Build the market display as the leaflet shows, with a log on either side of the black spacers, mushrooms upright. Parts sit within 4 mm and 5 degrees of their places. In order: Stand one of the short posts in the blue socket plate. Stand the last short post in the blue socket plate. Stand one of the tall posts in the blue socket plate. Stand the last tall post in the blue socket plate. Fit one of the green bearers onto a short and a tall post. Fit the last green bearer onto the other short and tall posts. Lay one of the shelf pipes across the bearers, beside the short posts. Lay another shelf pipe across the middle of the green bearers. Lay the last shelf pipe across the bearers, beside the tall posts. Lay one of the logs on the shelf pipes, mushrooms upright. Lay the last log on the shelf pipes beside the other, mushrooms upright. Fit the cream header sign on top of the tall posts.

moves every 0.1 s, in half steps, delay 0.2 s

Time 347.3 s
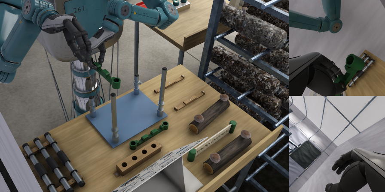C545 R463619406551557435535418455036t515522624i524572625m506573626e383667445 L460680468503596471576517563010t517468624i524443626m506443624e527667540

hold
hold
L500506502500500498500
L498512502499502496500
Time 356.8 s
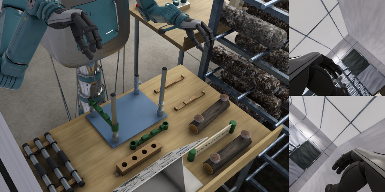C545 R471609396551557436536418455038t515520624i524573625m506574626e395660431 L564669489551557436465582545033t515477624i524429626m507430625e512691595

R527560520513498506500 L514448474
R533578527517496507500 L519432465
R536588537520496509500 L518426463
R539590541520496509500 L517430465
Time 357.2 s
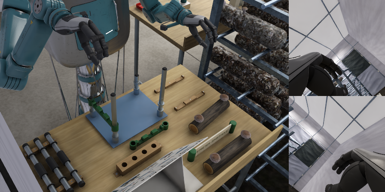C545 R475618399550563441538422450038t515520624i524573625m506574626e397663433 L566660485551557436465582545033t515477624i524429626m507430625e518690590

R539588544520496509500 L514446474
R538586547520496509500 L509464482
R536586549520498509500 L505482491
R538584549519498507500e515530532
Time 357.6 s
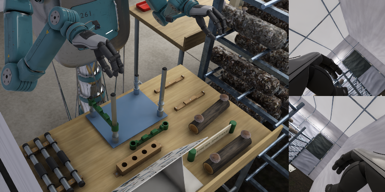C545 R483637409547574452545433441038t515520624i524573625m506574626e400671439 L569648478551558436464582545033t515477624i524429626m507430625e530686578

R538584551519496507500e513530534
R538586551518496509500e514530538
R538586551518496509500e516530540
R538584551517496507500e514528540
